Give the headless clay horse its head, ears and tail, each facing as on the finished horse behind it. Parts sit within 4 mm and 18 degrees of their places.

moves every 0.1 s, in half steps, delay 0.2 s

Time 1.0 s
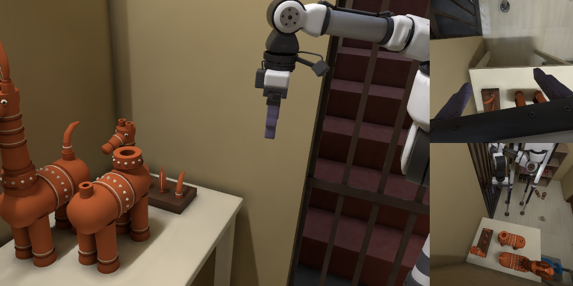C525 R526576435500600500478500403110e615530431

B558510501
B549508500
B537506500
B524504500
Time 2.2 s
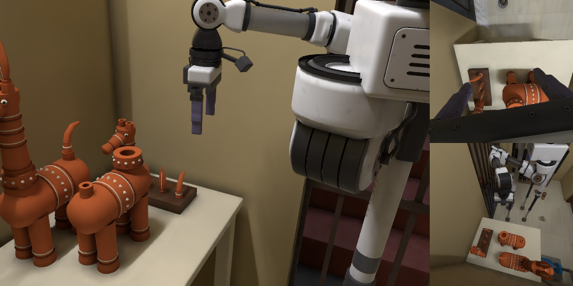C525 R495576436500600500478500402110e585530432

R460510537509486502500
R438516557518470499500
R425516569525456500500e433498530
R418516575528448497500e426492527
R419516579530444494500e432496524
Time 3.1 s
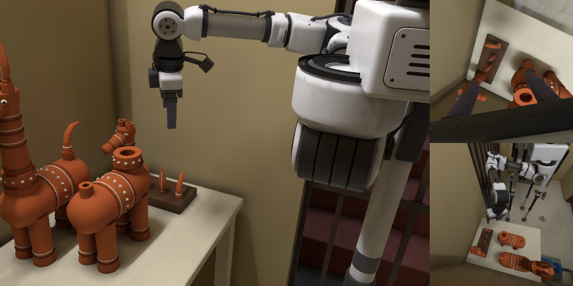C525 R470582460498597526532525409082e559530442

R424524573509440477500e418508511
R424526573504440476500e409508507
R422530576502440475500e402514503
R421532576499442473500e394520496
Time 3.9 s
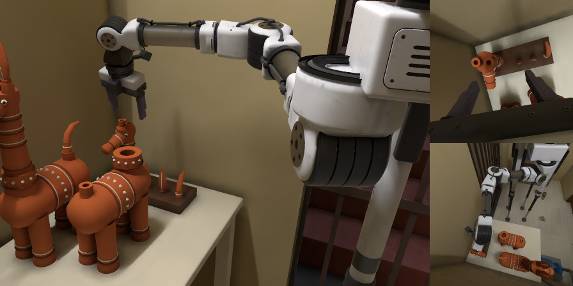C525 R440593489505595530593506464082e520537443

R486518518
R496506507500496500500
hold
hold
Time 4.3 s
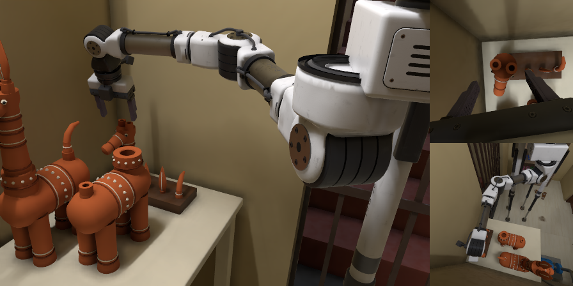C525 R434598495507595530597500477082e512540441

R506516507
R512534513
R516556521500502500500
R514568523
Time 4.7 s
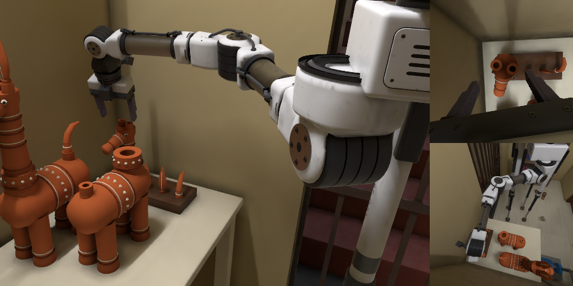C525 R435601496507595530597500477082e513542442

R512570524
R507562521e494530502
R504548514e492518500
R503534510
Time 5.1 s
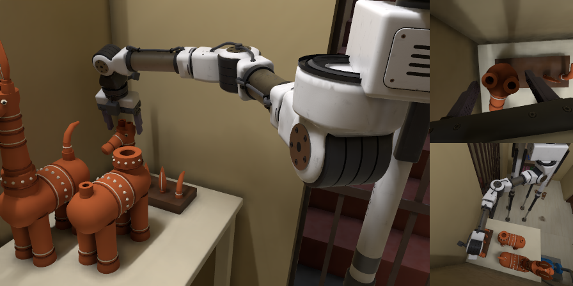C525 R437614501507595530597500477082e513549442

R500518506
hold
R500500500
R502500499500500500467
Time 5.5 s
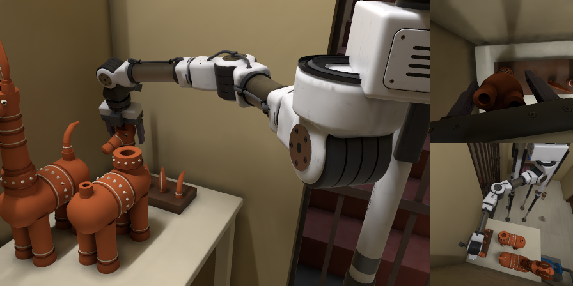C525 R438620503507595530597500477082e512551442

hold
R500500500
hold
hold
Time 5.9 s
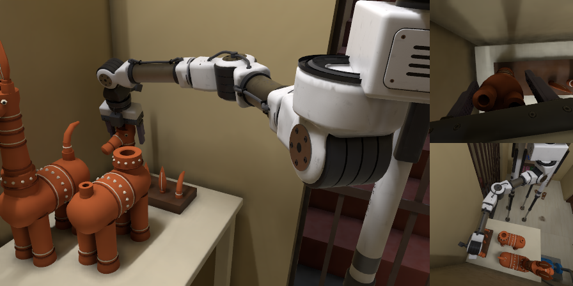C525 R438620503507595530597500477068e512551442

hold
hold
R500500500500500500492
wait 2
R500484500
R500468500
R500450500
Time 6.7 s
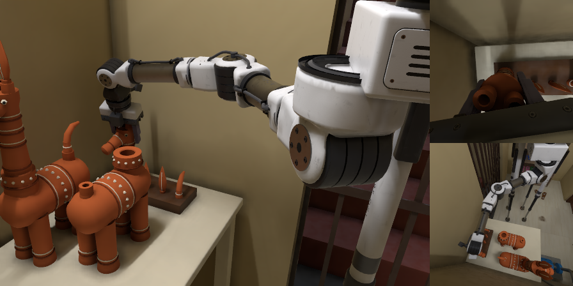C525 R438620503507595530597500477055e512551442

R500442500
R500436500
R500436500
R500444500
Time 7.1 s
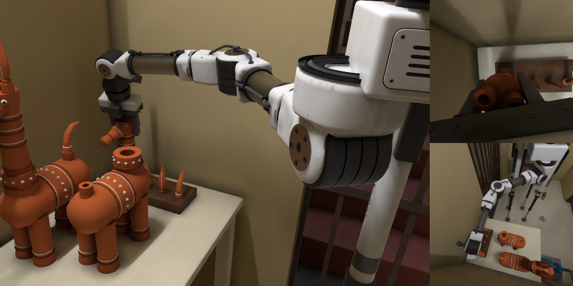C525 R438611503507595530597500477055e513546442

R500458500
R500476500
hold
hold
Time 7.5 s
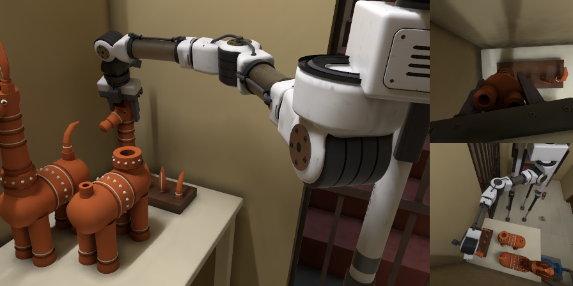C525 R438601503507595530597500476055e513543442

R502498485500512500500e502490499
R506500467500526500500e502490501
R509502456500544500500e496490499
R511508454500554500500
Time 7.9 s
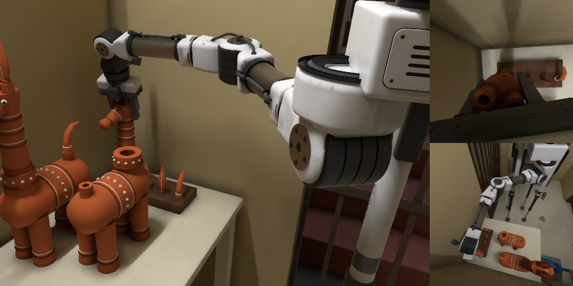C525 R438601501509595530596500471055e513541442

R509508456498560501500
R507506457498562501500
R506504459498564499500
R506502461499564498500
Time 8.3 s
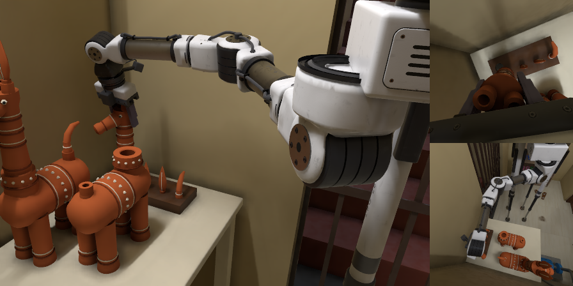C525 R440602492519595524578501438055e511542441

R505500464500564500500e480500493
R506498466500564500500
R506494467500564500500
R504494468500562500500
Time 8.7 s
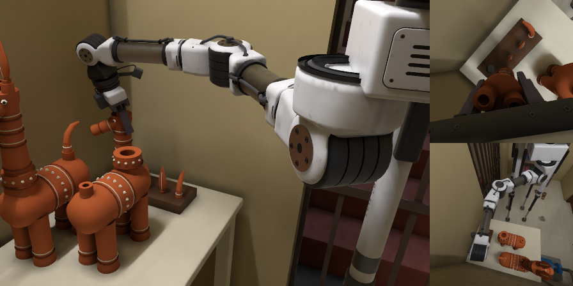C525 R441603484528595513543500410055e507543440

R503492470500562500500
R503488470498564501500e495498497
R503486472498564501500
R502482475500564500500
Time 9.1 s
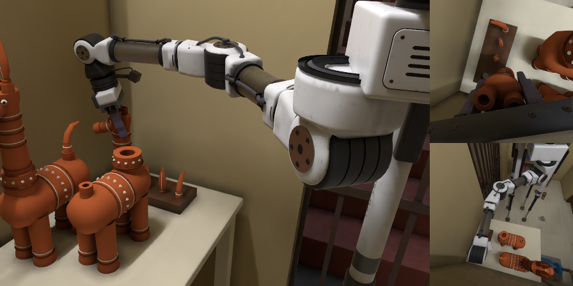C525 R442602478531595500499500400055e505545439

R500480477500562500500
R500478477500562500500
R503476479500564500500
R501472479500564500500e525490508
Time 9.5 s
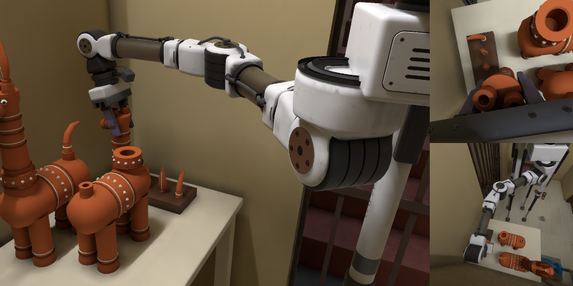C525 R442599472528595486456500410055e507545440

R499468482500564500500e527486508
R499464482500564500500
R500462484500562500500
R500456485500562500500
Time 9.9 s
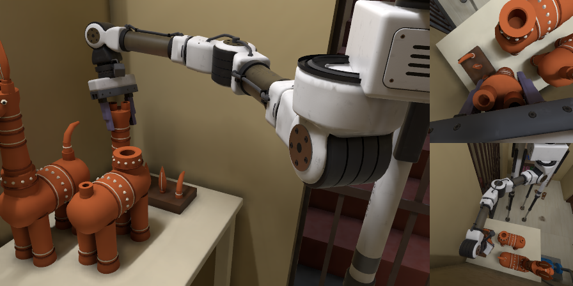C525 R442594468519595476421500439055e512543441

R502452485498564501500
R502446483498564501500e546476509
R504436484500564500500e548470508
R506426482500562500500e549462504
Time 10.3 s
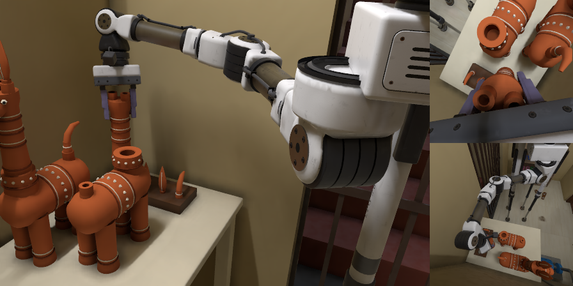C525 R442586465506595470402500479055e520540443

R510414477500558500500e550458502
R515402469500550500500e549452498
R521400453e542450495
R528414439500502500500e535458493
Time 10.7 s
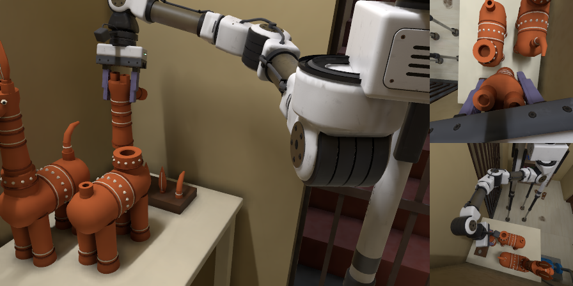C525 R444570461493595470402500522055e530532444

R530444426500474500500e526474495
R531474422500456500500e518488497
R525500436499458498500e512488497
R516512459498470499500e507484496
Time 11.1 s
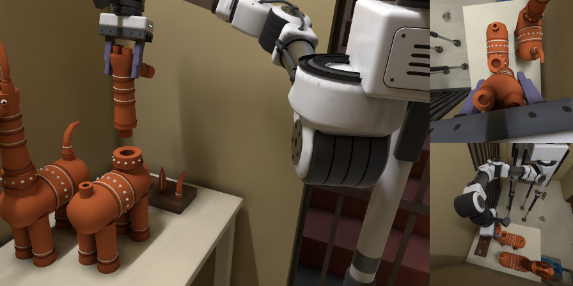C525 R449555448494595470402499519055e537526443

R508512482498484501500e503486497
hold
hold
hold
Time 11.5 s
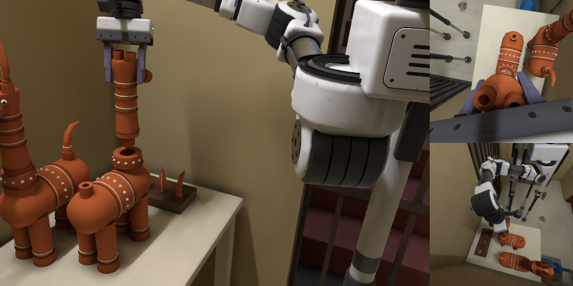C525 R452557440499595469400500500055e538524443

R500500500
R500504500
R500508500
R499510498
R498510499
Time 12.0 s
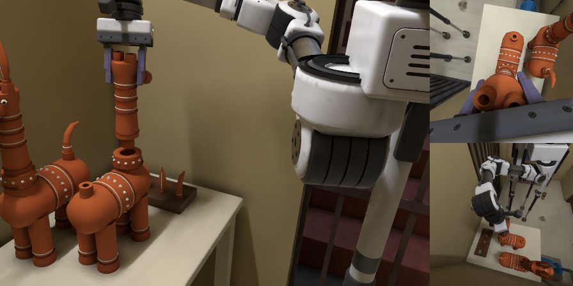C525 R452558440499595469400499500055e538525443

R498508501
R500508500
R502508499
R502510499
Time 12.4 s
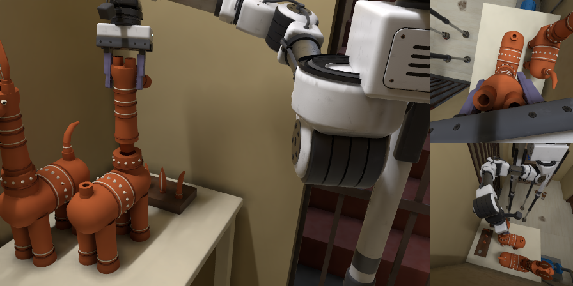C525 R451561440499595469400499500055e538526443

R500508500
R500508500
R500508500
R500508500
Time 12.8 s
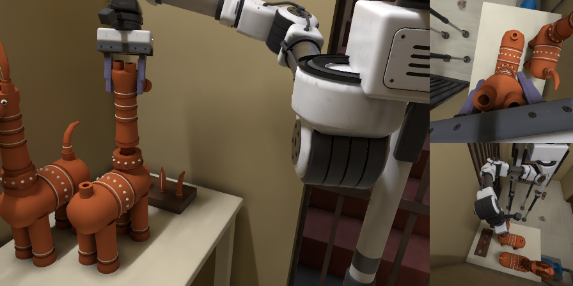C525 R452563440499595469400499500055e539527443

R500508500
R500508500
R501510502
R501510502
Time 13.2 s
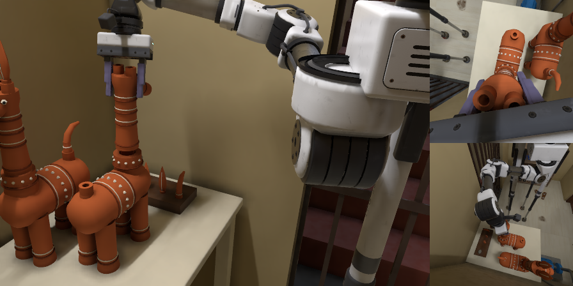C525 R451565440499595469400499500055e539529444

R500508500
R502508499
R502508499
R500506500
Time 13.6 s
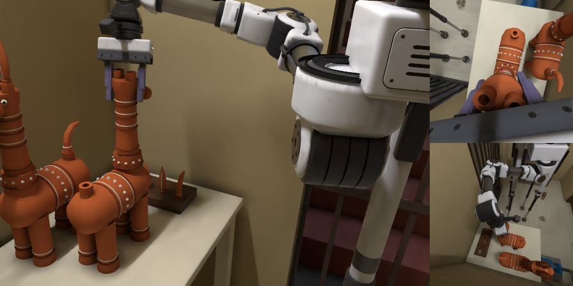C525 R451568440499595469400499500055e539530444

R500504500
hold
R500498500500500500500
hold
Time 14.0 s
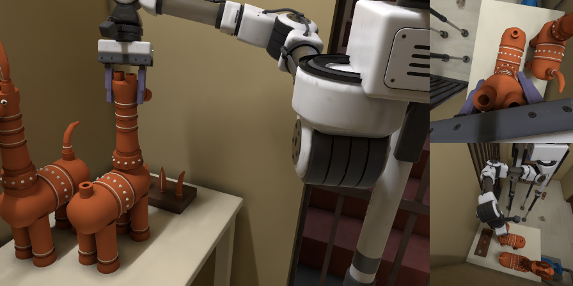C525 R452568440499595469400500500055e539530444

hold
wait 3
R502500499500500500519
hold
hold
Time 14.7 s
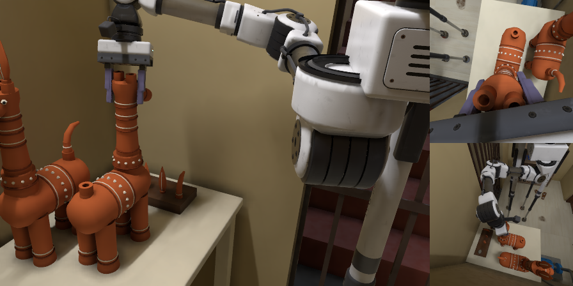C525 R452568440500595469400500500055e539530444

hold
hold
hold
hold
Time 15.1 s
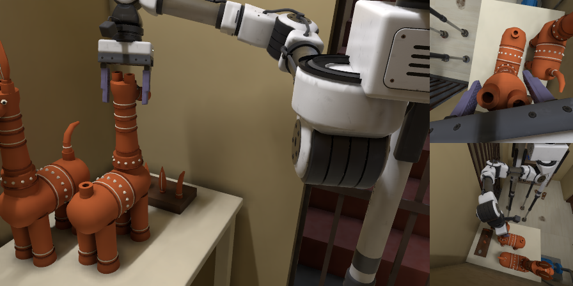C525 R452568440500595469400500500074e540530444

hold
R500478508
R500452516
R498424525
R499412529e478456487
R501424535503496503500e486460487
